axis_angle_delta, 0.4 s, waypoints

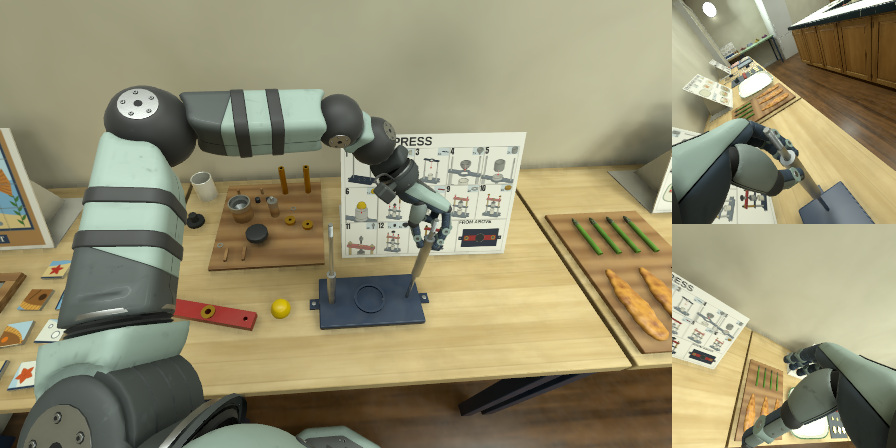R 520 -214 1375, 0 0 -100, 100 0 0, 81, tips 13 -10 103, 18 89 104, 3 90 105, -11 90 102. L 475 29 1070, -33 -21 -92, -51 86 -2, 10, tips 13 -28 104, 21 -50 105, 5 -51 105, -8 -36 47. Base. Head 26 49. Camera 125 35 1478, 58 29 -76, 44 -90 0

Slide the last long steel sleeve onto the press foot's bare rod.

right position: 0.0 0.0 0.0
left position: 0.0 0.0 -7.6; rotation: -0.91 0.31 0.26 0.2; gripper: 0.0; thumb: 0.1 -0.9 -0.3; index: -0.2 0.5 -0.1; middle: 0.0 0.3 -0.1; ring: 0.0 0.0 0.1
base: 0.0 0.0 -0.1
head: -0.1 -0.1
